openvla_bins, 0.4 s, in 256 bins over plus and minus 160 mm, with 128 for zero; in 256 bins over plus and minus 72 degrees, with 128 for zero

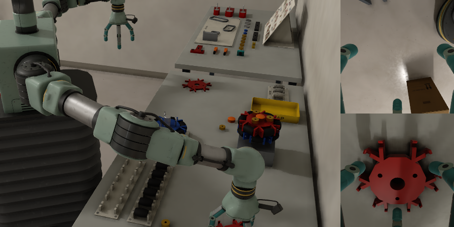R 179 326 1052, -2 87 50, -70 34 -62, 109, tips 0 -63 147, 54 31 147, -54 31 147. L -250 -356 1921, -2 87 50, 12 49 -86, 133, tips 0 75 147, 64 -37 147, -65 -37 146. Base. Camera 1651, 2 -87 -50

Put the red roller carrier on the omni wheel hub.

128 135 131 128 128 128 196 128 128 128 128 128 128 128 128 128 128 128 128 128 128 128 240 128 128 128 128 128 128 128 128 128 128 128 128
